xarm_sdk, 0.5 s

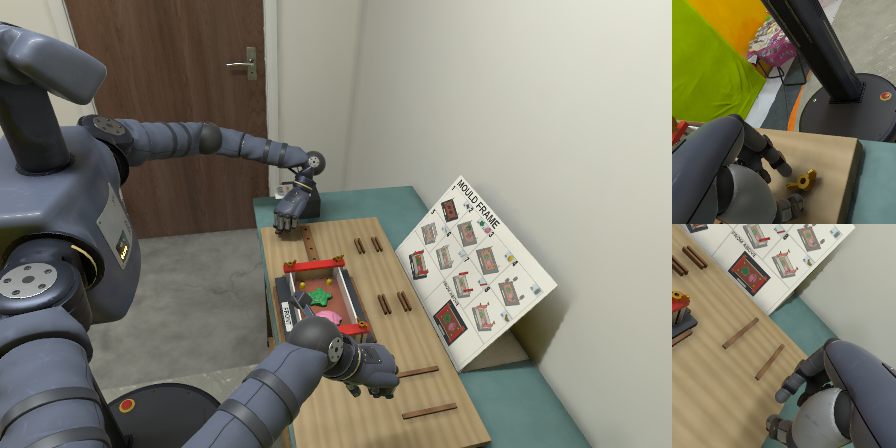R 517 -305 184, 0 0 -100, 98 19 0, 4, tips 15 33 124, 16 61 125, 6 44 74, -10 40 65, -22 39 60. L 469 315 37, -8 -7 -99, 71 69 -11, 9, tips 15 -30 124, 15 -64 126, 6 -43 74, -10 -40 66, -21 -39 59. Base. Camera 328 -667 847, 23 75 -62, 97 -24 7
right.set_servo_cartesian([516.8, -304.9, 183.6, 179.8, 0.3, 101.1])
right.set_gripper_position(37)
right.move_thumb(14.6, 33.2, 123.9)
right.move_index(15.9, 60.9, 125.1)
right.move_middle(6.1, 43.8, 74.1)
right.move_ring(-9.5, 39.7, 65.5)
right.move_little(-21.6, 38.6, 59.8)
left.set_servo_cartesian([469.4, 315.4, 36.5, -173.9, -0.2, 134.3])
left.set_gripper_position(78)
left.move_thumb(14.6, -29.8, 124.3)
left.move_index(15.5, -63.7, 125.7)
left.move_middle(6.5, -43.3, 74.0)
left.move_ring(-9.8, -40.1, 66.0)
left.move_little(-21.1, -38.9, 59.1)
base.move(0.0, 0.0, 0.0)

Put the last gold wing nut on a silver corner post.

right.set_servo_cartesian([516.7, -304.9, 183.8, 179.8, 0.3, 101.1])
right.set_gripper_position(39)
right.move_thumb(14.5, 33.3, 123.9)
right.move_index(15.0, 60.6, 125.0)
right.move_middle(6.0, 43.9, 73.4)
right.move_ring(-9.5, 39.7, 65.6)
right.move_little(-21.2, 38.9, 59.1)
left.set_servo_cartesian([469.9, 314.9, 34.8, -173.9, -0.1, 134.3])
left.set_gripper_position(4)
left.move_thumb(14.8, -34.9, 124.3)
left.move_index(15.4, -56.8, 125.8)
left.move_middle(6.4, -43.2, 73.3)
left.move_ring(-9.8, -40.1, 66.1)
left.move_little(-20.8, -39.0, 59.1)
